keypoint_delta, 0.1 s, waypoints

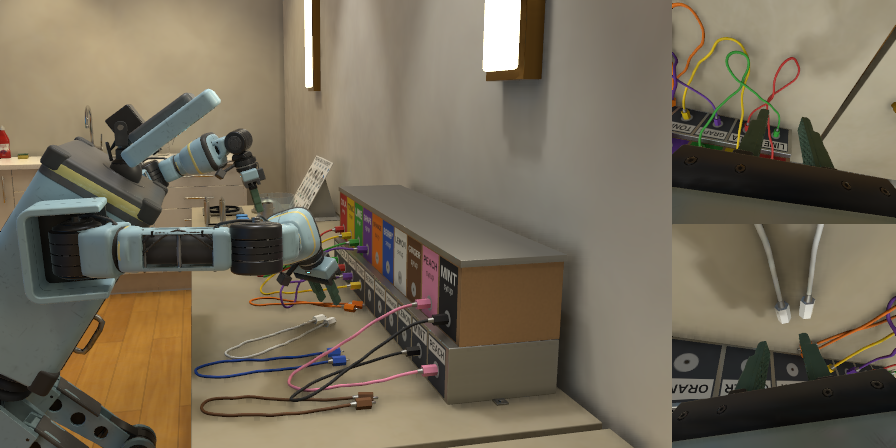R -21 482 1578, 32 86 39, -78 0 63, 38. L -237 329 2021, 26 96 5, -21 1 98, 38. Base. Camera 557, 0 19 98, 100 1 0

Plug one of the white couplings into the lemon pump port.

R499516504499500501497500499 L499500500501500500502500500 B500500500
